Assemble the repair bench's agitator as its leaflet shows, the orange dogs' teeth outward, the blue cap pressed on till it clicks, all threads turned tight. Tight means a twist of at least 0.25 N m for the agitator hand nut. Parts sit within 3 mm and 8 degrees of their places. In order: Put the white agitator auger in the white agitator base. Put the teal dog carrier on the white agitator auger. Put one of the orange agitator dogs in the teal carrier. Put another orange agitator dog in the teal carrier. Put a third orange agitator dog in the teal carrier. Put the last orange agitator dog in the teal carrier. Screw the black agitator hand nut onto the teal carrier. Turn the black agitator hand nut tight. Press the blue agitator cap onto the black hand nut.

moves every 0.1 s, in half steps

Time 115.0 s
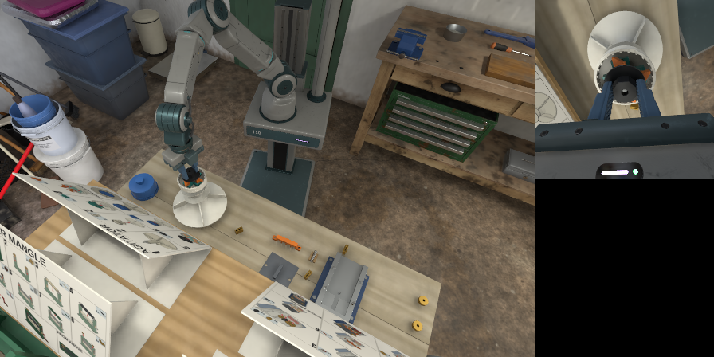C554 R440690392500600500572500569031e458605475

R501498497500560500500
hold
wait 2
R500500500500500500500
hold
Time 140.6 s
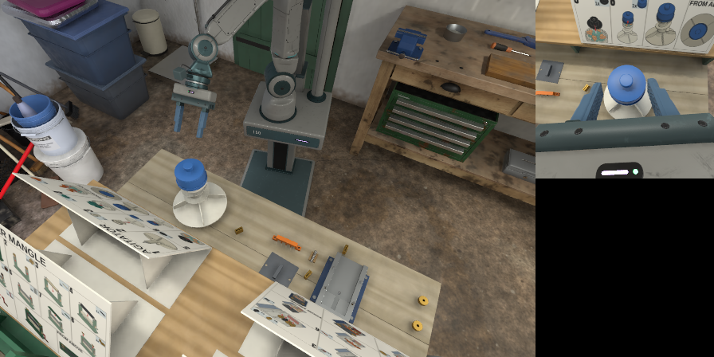C554 R444655402478574436405500532060e517583497

done
